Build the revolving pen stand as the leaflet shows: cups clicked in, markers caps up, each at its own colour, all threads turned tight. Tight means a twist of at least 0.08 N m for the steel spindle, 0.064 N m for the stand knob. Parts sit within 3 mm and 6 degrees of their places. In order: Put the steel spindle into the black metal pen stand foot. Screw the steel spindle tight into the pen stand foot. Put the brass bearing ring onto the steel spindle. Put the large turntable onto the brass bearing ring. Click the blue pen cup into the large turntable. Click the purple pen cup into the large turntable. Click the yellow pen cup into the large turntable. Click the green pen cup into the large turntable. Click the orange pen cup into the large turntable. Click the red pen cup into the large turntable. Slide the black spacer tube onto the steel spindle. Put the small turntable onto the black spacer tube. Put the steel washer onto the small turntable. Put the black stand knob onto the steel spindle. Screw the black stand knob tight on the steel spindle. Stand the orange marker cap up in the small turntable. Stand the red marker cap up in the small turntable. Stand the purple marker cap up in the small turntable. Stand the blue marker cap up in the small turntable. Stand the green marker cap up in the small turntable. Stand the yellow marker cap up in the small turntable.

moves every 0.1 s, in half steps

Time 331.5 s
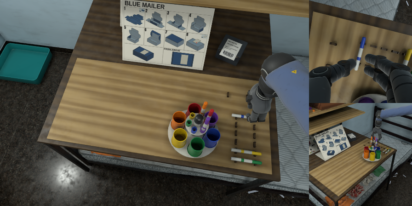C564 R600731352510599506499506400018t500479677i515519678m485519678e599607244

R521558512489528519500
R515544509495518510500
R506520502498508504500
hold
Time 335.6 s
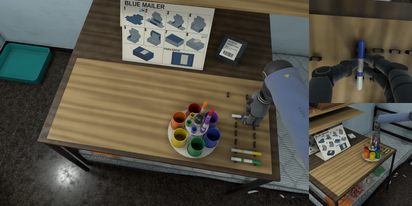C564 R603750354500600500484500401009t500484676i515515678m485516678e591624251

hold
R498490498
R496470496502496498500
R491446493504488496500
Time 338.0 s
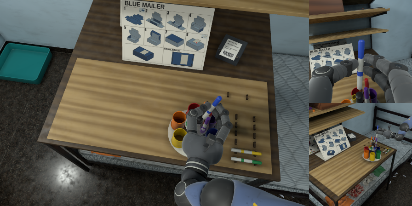C564 R540668323533515593592516465009t500484676i515515678m485516678e620591216

R436570477510508477500
R457594489508514475500
R476598498508520475500
R492590505507518479500e445590566
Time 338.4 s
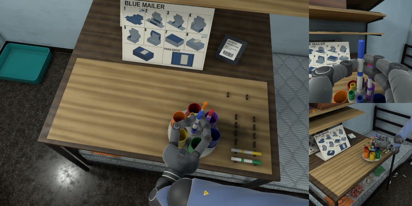C564 R533687321545503589589502455009t500484676i515515678m485516678e606607237

R503570510505510488500e455546547
R503542512e472516528
R501516508500502500500m500493498e493508509
R498502502e498502500
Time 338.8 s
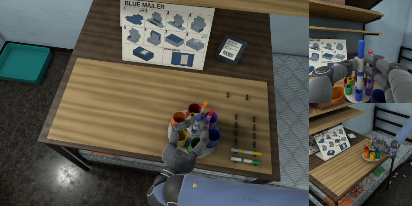C564 R534695324548499588588500452009t500484676i515515678m485516678e599613244

hold
R498498498
hold
hold
R496498500
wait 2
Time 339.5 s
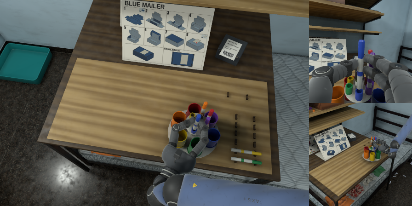C564 R534696324548500588588500452009t500484676i515515678m485516678e599614244

hold
R500500498500500502500
R502506498
R500508498500500502500
R498508500
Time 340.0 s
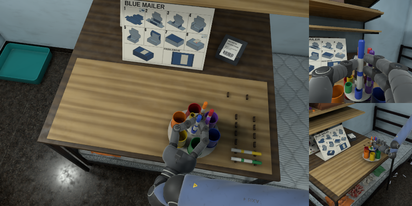C564 R535697324548501588588501452009t500484676i515515678m485516678e599614244

R498508500
R498508498
R496508498
R496508498
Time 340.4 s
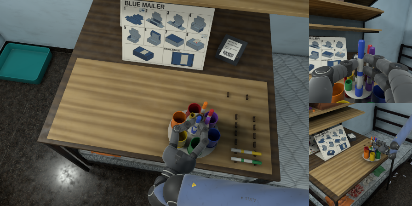C564 R535700324548501588588502452009t500484676i515515678m485516678e598615245

R498508498
R498508498
R498508498
R498508498
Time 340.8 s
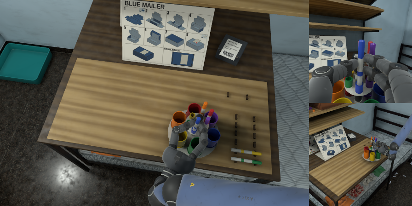C564 R535702324548501588588502452009t500484676i515515678m485516678e597616246

R498508498
R498506498
hold
hold
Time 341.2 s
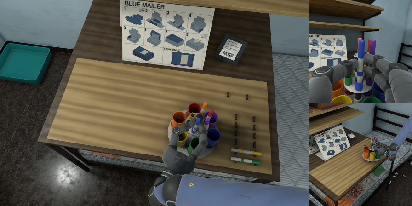C564 R535704324548501588588502452009t500484676i515515678m485516678e596617247

hold
R504498496500494500500
R516498493500486500500e485444509
R524496494500482500500e475426516
